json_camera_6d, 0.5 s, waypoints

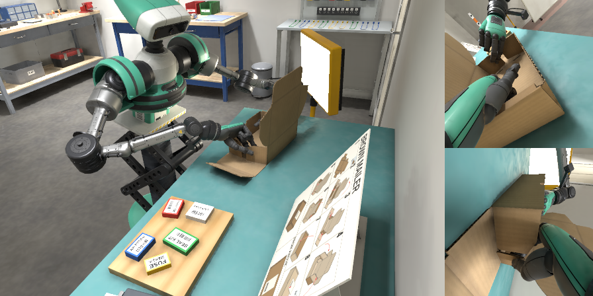R 99 11 1059, 75 66 -4, 50 -53 68, 0, tips 14 40 123, 23 50 125, 7 52 124, -10 43 56, -22 41 51. L 195 -53 1233, -6 92 40, 58 -29 76, 0, tips 57 -103 75, 19 -31 85, 6 -33 89, -9 -32 88, -23 -32 79. Base. Camera 616, -5 -85 -53
{"right": {"position": [0.099, 0.011, 1.059], "rotation": [-0.425, 0.535, 0.730, 0.501, -0.532, 0.682], "gripper": 0.000, "thumb": [0.014, 0.040, 0.123], "index": [0.023, 0.050, 0.125], "middle": [0.007, 0.052, 0.124], "ring": [-0.010, 0.043, 0.056], "little": [-0.022, 0.041, 0.051]}, "left": {"position": [0.195, -0.053, 1.233], "rotation": [-0.811, -0.274, 0.518, 0.583, -0.291, 0.758], "gripper": 0.000, "thumb": [0.057, -0.103, 0.075], "index": [0.019, -0.031, 0.085], "middle": [0.006, -0.033, 0.089], "ring": [-0.009, -0.032, 0.088], "little": [-0.023, -0.032, 0.079]}, "base": [0.000, 0.000, 0.000]}

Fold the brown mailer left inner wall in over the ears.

{"right": {"position": [0.101, 0.013, 1.059], "rotation": [-0.424, 0.536, 0.730, 0.501, -0.532, 0.682], "gripper": 0.000, "thumb": [0.023, 0.080, 0.097], "index": [0.017, 0.028, 0.114], "middle": [0.004, 0.033, 0.113], "ring": [-0.010, 0.042, 0.057], "little": [-0.021, 0.041, 0.052]}, "left": {"position": [0.197, -0.050, 1.233], "rotation": [-0.812, -0.268, 0.519, 0.581, -0.286, 0.762], "gripper": 0.000, "thumb": [0.057, -0.103, 0.075], "index": [0.019, -0.031, 0.085], "middle": [0.006, -0.033, 0.089], "ring": [-0.009, -0.031, 0.085], "little": [-0.022, -0.032, 0.079]}, "base": [0.000, 0.000, 0.000]}
